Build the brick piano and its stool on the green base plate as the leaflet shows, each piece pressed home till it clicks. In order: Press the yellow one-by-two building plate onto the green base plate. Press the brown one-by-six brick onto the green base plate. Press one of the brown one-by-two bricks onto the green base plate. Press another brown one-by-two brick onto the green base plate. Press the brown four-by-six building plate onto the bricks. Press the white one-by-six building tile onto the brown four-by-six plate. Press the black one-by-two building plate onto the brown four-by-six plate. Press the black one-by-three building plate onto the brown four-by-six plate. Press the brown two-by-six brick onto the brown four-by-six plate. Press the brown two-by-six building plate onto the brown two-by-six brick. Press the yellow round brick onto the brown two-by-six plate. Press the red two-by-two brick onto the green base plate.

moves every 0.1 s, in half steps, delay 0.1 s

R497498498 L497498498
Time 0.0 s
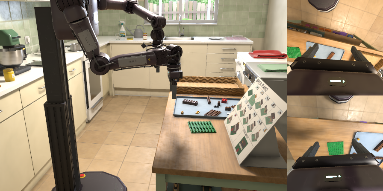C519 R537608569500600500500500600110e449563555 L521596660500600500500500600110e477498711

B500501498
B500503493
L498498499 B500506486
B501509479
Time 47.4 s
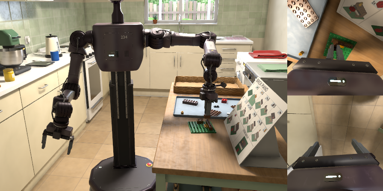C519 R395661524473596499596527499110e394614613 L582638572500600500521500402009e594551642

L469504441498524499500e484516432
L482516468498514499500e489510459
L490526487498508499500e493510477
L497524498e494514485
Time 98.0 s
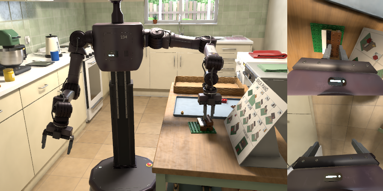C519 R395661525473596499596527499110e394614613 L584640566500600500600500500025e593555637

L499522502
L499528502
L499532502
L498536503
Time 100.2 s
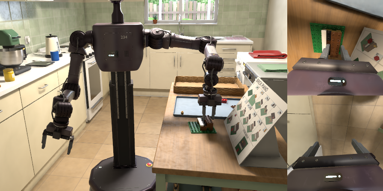C519 R395661524473596499596527499110e394615613 L584640566500600500600500499036e593555637

L503478520500508500500
L510482536500514500504
L525490562500524500500
L536498585500536500500
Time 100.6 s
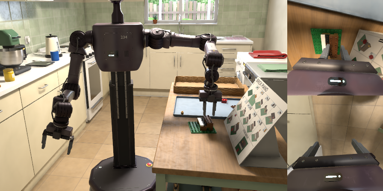C519 R395661524473596500596527499110e394615613 L586637572500600500600500491036e593552641

L546504601500544500500
L556504608500548500500
L563504606500550500500
L567506599500552500500e482450557
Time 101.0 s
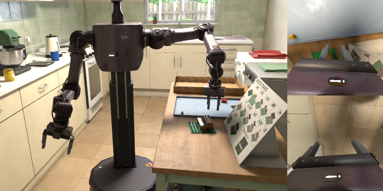C519 R395661525473596499596527499110e394615613 L597638594500600500591500458040e593538658

L575508596500552500500
L581506592500552500500
L586506588500552500500
L589506581500552500500
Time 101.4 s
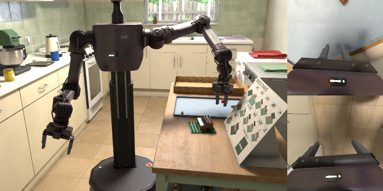C519 R395661525473596499596527499110e394614613 L615640614500600500567500426040e589527669

L596506576500552500500
L598506570498550499500
L591506562498544499500
L578506550501538498500
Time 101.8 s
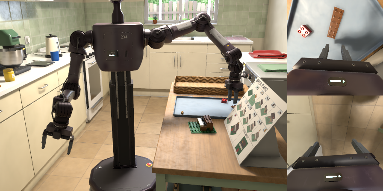C519 R395661524473596499596527499110e394614613 L637641630499600500534500406040e588525668

L557506534501528498500
L534506518498516499500
L516504509498508499500
hold
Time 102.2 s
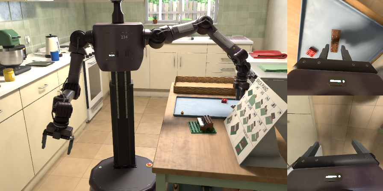C519 R395661524473596499596527499110e394614613 L648643636499600500516500401040e591528663

hold
L499498502
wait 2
L498508503
L496518502
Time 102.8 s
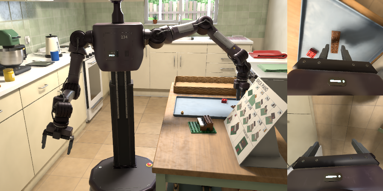C519 R395661524473596499596527499110e394614613 L648643637500600500516500401040e591529663

L497526500
L499528502
L498522503
L499512502501500498461
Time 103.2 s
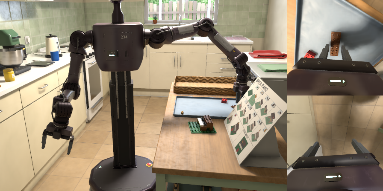C519 R395661524473596499596527499110e394614613 L648649637500600500516500401040e592532661

L499504502
L496500502500500500500
hold
L499498502
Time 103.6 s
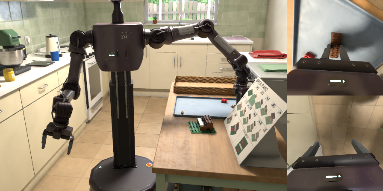C519 R395661524473596499596527499110e394614613 L648651637500600500516500401025e592533660

hold
L497496500
L497486500
L496472502
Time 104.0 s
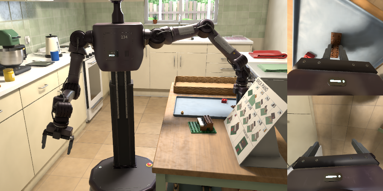C519 R395661525473596499596527499110e394614613 L648651637500600500516500401025e592533660

L494456501500498500500
L487448497500494500500
L467458487500486500500
L445474473500478500500e488480526
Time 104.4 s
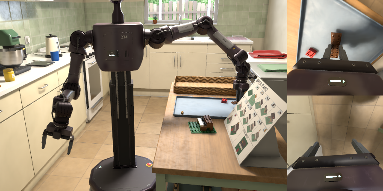C519 R395661525473596499596527499110e394614613 L646642636500600500520500402025e590526665

L422484458500466500500e490492530
L406490446499456502500e491494526
L399492435499452502500e496502515
L399490428500450500500
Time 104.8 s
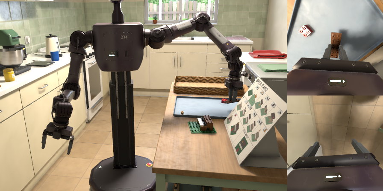C519 R395661525473596499596527499110e394614613 L631639627500600500542500409025e587524670

L404490421500448500500
L409492418502448501500
L415492410500448503500
L420492406499448502500
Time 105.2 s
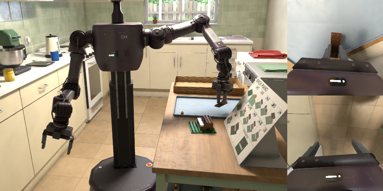C519 R395661525473596499596527499110e394614613 L610637610500600500574500432025e589527669

L424492402500448500500
L429494398500448500500
L438496397500448500500
L448498400500452500500
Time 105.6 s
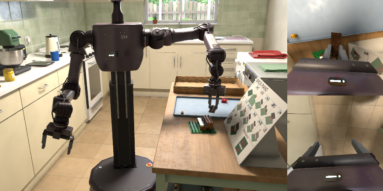C519 R395661524473596499596527499110e394614613 L593636588500600500594500466025e593540656

L459498416500462500500
L470500437498472499500
L482500464498484499500
L491502486500492500500
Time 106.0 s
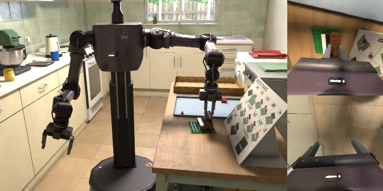C519 R395661524473596500596527499110e394614613 L584636568500600500600500496025e593553640

hold
L497500500
L499500502
hold
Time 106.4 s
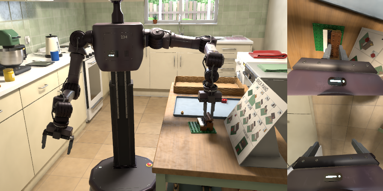C519 R395661525473596499596527499110e394614613 L583636566500600500600500499025e593554637

hold
hold
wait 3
L498502503
L499506504
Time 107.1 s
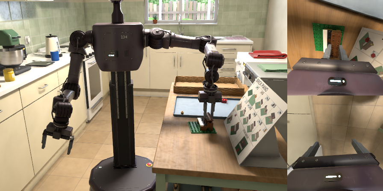C519 R395661524473596499596527499110e394614613 L583637566499600500600501499025e593554637

L499506504500500497500
L499506502
L497508500500500500500
L499510502
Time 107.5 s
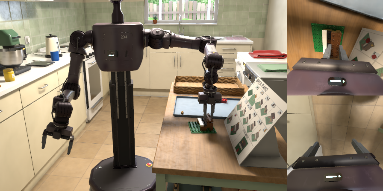C519 R395661525473596499596527499110e394614613 L584638567501600500600499499025e593555637

L499514502
L499520502
L499524502
L499530502
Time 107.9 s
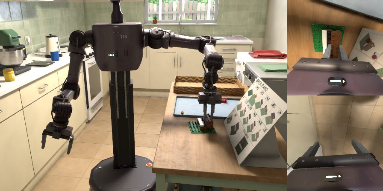C519 R394661525474596499596526499110e394614613 L584639567501600500600499499025e593555637

L498536503
L498536503
hold
L498534503
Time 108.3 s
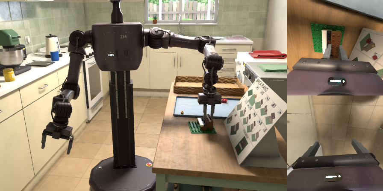C519 R394661525474596499596526499110e394614613 L584639567501600500600499499025e593555637

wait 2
L498530503
L498524503
L498518503
L498512503
L498508503
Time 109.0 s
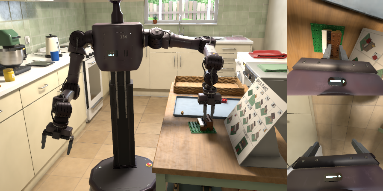C519 R395661525473596499596527499110e394614613 L584639567501600500600499499025e593555637

L498504503
L499500502
L497498500499500502511
hold
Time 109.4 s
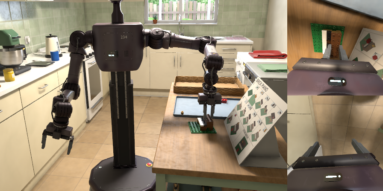C519 R395661524473596499596527499110e394614613 L584639566500600500600500499025e593555637

hold
L498498503
hold
L498498503
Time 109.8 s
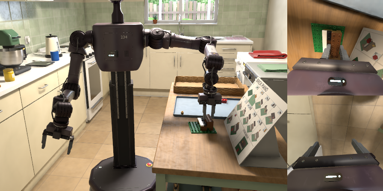C519 R395661524473596499596527499110e394614613 L584639566500600500600500499036e593555637

L498496503
L498490503
L496482505
L490476513
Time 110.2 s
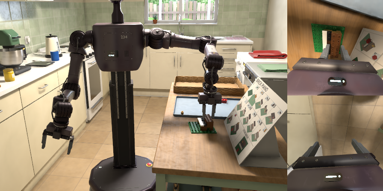C519 R395661524473596499596527499110e394614613 L583638567500600500600500499036e593555638

L483478525500500500488
L470488545
L457498566
L444504583
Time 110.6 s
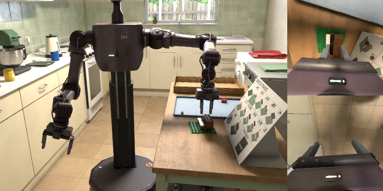C519 R395661524473596500596527499110e394614613 L580635572500600500600500499033e594551643

L437508595
L435512601502498501500e497462553
L436514597
L444516583
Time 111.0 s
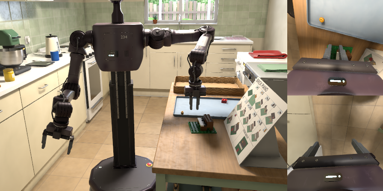C519 R395661525473596499596527499110e394614613 L567637592500600500600500500024e594541655

L454518570500500500500
L468516548
L480514530
L489512514
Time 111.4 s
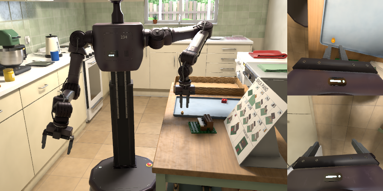C519 R395661525473596499596527499110e394614613 L557641607500600500600500500024e592535662

L496506505
L499502502
hold
hold
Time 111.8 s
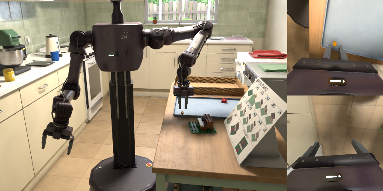C519 R395661524473596499596527499110e394614613 L556642609500600500600500500024e592535662

L498506503
L498512503
L497518500
L496520499
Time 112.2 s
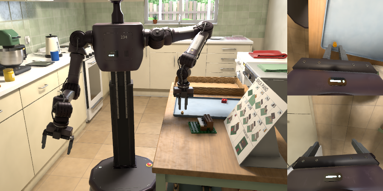C519 R395661524473596499596527499110e394614613 L556644609500600500600500500024e592536661

L497516500
L499508502500498500477
L499502502
hold
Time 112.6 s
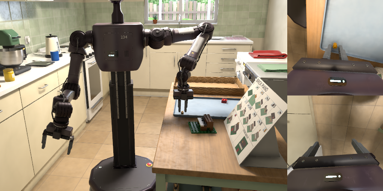C519 R395661524473596499596527499110e394614613 L556648609500600500600500501024e593538659

hold
hold
hold
hold
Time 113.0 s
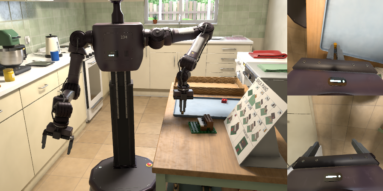C519 R395661525473596499596527499110e394614613 L556648609500600500600500501008e593538659

L499486502
L499470502
L501456498
L507448490
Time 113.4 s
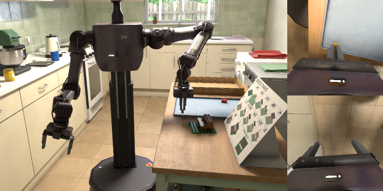C519 R395661524473596499596527499110e394614613 L556643609500600500600500501008e592536661

L519454472500502500500
L535466451
L553474424
L565476409
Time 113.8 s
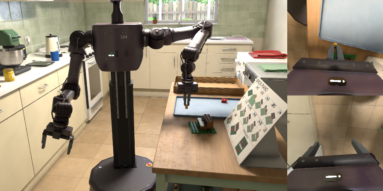C519 R395661525473596499596527499110e394614613 L564634597500600500600500500008e593537659

L569480404501502498500
L564484410
L547492432
L529498459
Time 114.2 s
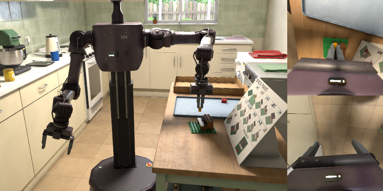C519 R395661524473596500596527499110e394614613 L577631578499600501600501499008e594547647

L522500471
Re502498494 L517500478498502499500e500506477
L510502487
L505500494
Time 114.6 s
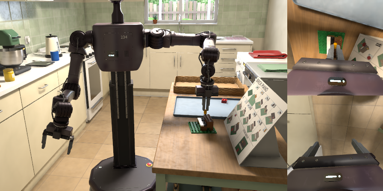C519 R395661525473596499596527499110e394614613 L581631573500600500600500498008e594549644

L499502502
hold
hold
hold
L499500502
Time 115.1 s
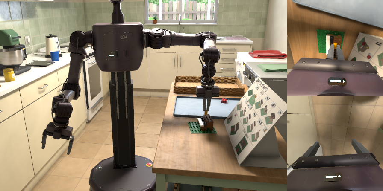C519 R395661525473596499596527499110e395614613 L581632572500600500600500498008e594549643

hold
hold
hold
L499502502
L500506500502500501500
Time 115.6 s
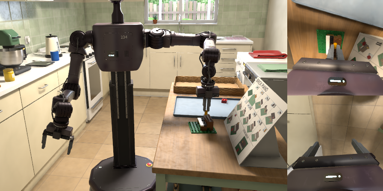C519 R395661524473596499596527499110e395614613 L582632572500600500600500498008e594549643

L498506499
L497506500
L498506503
L498508503
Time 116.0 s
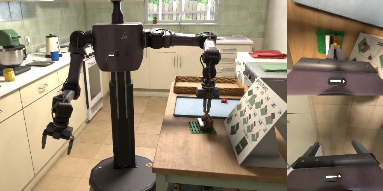C519 R395661524473596499596527499110e395614613 L582633572499600501600501498008e594550642

L498512503498500499500
L498516503
L498518503
L499522504
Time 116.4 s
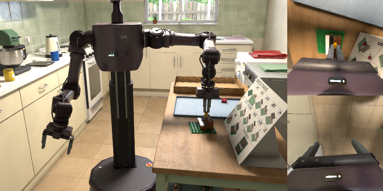C519 R395661525473596499596527499110e395614613 L582633572500600499600500499008e594549642

L498522506
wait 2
L499510502
L499506502
L499502502
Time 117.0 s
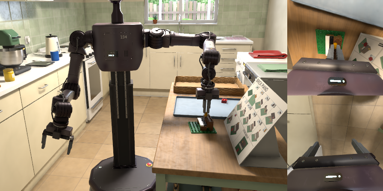C519 R395661525473596499596527499110e395614613 L582635572500600500600500499008e594550642

L499500502
L499498502
L499496502500500500511
hold
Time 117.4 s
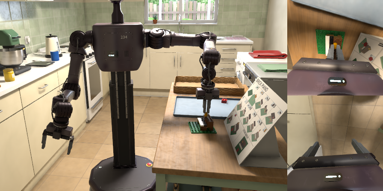C519 R395661524473596499596527499110e395614613 L582634572500600500600500498008e594550642

hold
hold
hold
hold
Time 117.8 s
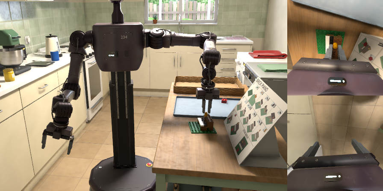C519 R395661524473596499596527499110e395614613 L582634572500600500600500498019e594550642

L499498502
L500490503
L501482506
L507480518500502500500
L514484534500506500521
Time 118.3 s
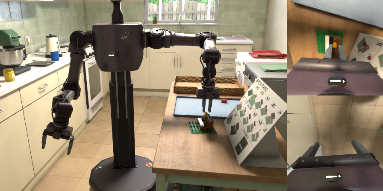C519 R395661524473596500596527499110e395614613 L582632572500600500600500498019e594549643

L529492557500508500500
L542502580498510499500
L551508597500514500500
L557510607500514500500
